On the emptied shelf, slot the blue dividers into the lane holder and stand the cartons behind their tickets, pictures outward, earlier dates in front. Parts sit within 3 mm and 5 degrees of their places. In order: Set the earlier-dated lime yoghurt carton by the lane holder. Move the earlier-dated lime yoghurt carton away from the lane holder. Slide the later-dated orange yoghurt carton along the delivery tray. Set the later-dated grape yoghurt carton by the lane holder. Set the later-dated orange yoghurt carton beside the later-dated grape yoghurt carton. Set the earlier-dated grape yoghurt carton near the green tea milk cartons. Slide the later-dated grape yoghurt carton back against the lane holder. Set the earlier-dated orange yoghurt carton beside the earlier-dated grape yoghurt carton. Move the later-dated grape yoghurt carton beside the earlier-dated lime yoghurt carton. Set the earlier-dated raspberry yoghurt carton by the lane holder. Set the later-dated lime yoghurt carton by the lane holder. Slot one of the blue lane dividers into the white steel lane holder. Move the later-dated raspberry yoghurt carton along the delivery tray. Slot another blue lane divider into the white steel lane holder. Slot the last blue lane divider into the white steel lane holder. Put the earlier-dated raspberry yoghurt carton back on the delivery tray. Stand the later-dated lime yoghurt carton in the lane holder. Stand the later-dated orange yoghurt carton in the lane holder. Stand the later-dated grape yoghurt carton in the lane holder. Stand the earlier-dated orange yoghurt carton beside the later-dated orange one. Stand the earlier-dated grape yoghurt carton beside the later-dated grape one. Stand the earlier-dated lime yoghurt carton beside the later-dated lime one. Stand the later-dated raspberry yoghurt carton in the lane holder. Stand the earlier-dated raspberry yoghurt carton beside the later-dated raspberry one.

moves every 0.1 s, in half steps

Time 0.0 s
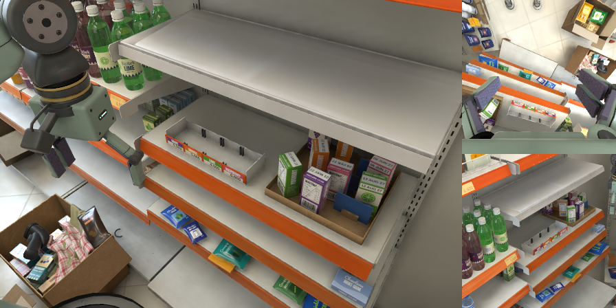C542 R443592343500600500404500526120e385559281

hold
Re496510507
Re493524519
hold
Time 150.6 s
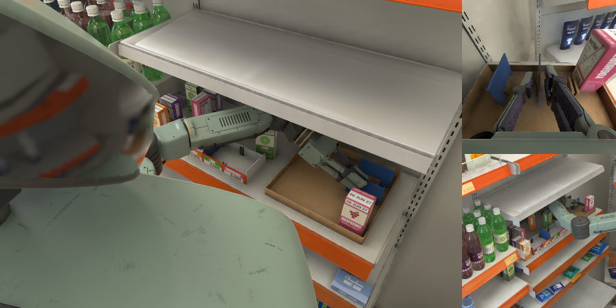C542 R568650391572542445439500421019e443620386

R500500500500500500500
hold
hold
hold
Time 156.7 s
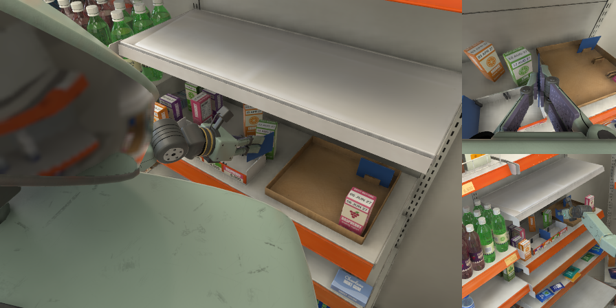C542 R506635412573546551558500418002e383617338

R432498530499462504500
R434504531500464502500
R441512528498468501500
R457518522498476501500
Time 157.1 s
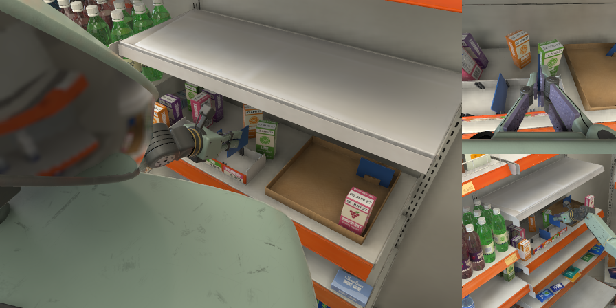C542 R493637418558548566575500434002e380621332

R474522514498484501500
R488518507500492502500
hold
hold
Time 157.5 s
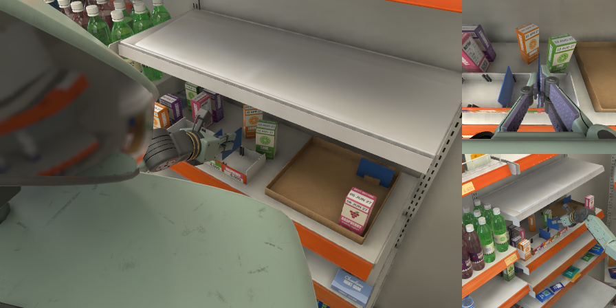C542 R490639419554549569579500438002e380624332

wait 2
R500502500
R500506500
R502512500
R501514502
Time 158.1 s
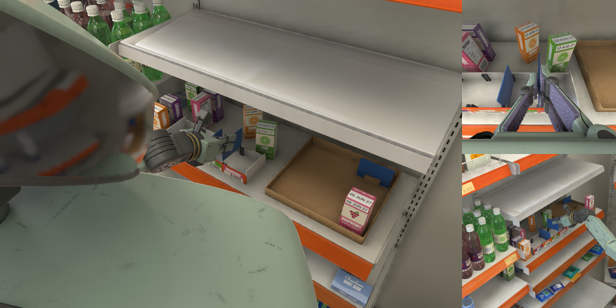C542 R491641419554549569579500438002e381625332

R503510503
R503504505
R501504502503500497500
R498508500505500495500
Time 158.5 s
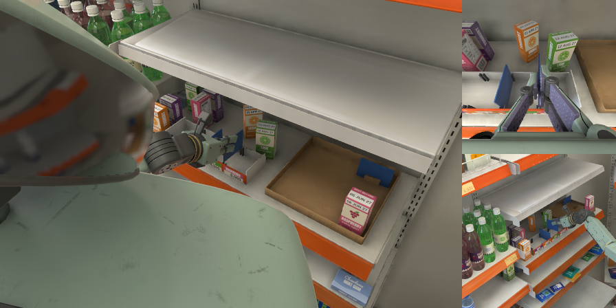C542 R491642420554548569579500438002e381627332

R497512497508500494500
R499516498507500496500
R499518498505500497500e500526484
R498522500e502518490
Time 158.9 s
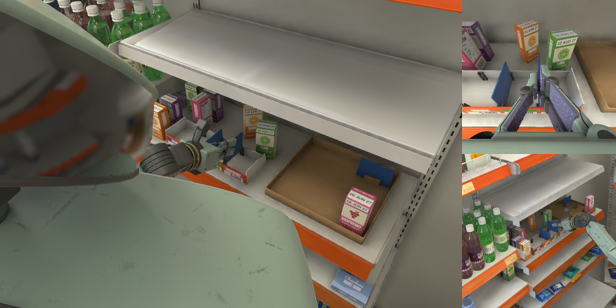C542 R491645419556543571578500438002e381634328

R498524500e499516489
R498522500e500516492
R500516500e501510496
R500510500e500506498
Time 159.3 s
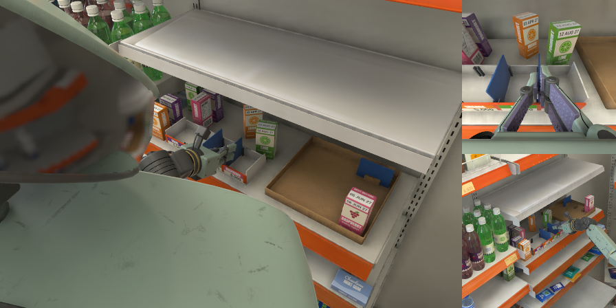C542 R490649419556542571578500438002e381637326

Re499504498
hold
hold
R500502500500500500510
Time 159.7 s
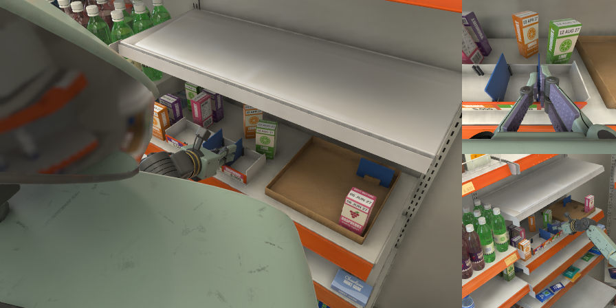C542 R490650419556542571578500438002e381638326

R500502500500500500508
hold
hold
hold
hold
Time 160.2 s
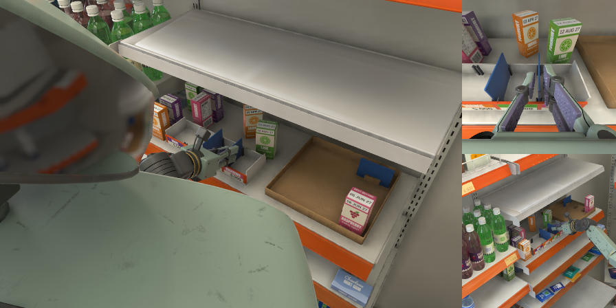C542 R490650419556542571578500438014e381638326

R494494492
R481484477
R472474464e478464455
R471470460500502500500
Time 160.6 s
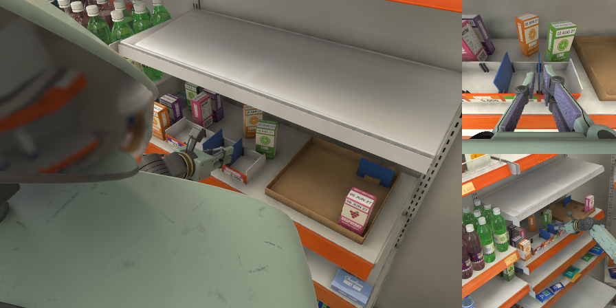C542 R486646414556542571578500438014e379635321

R480472464500510500505
R497474472500518500500
R519478482500526500500
R543482486498532500500
